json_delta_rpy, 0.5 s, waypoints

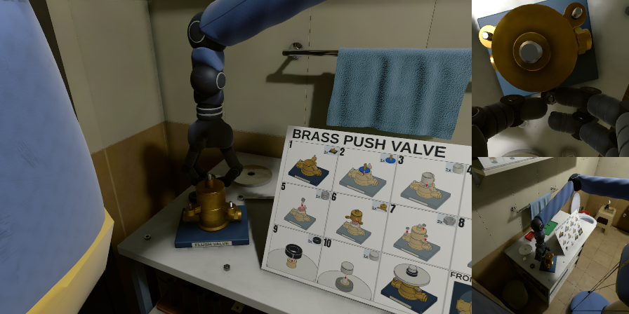R 672 41 889, -3 2 -100, -10 99 2, 3, tips 0 -15 159, 15 13 161, -15 9 158. Camera 69 -281 1276, 84 36 -42, 37 -93 -4

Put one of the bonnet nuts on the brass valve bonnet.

{"arm": {"position": {"x": 0.1, "y": -2.1, "z": -1.2}, "rotation": {"roll": -0.2, "pitch": 0.1, "yaw": -17.9}, "grip": 0.00, "thumb": {"thumb_x": 0.0, "thumb_y": 1.5, "thumb_z": -0.5}, "index": {"index_x": 0.0, "index_y": -3.0, "index_z": -1.5}, "middle": {"middle_x": 0.0, "middle_y": 0.6, "middle_z": 0.7}}}
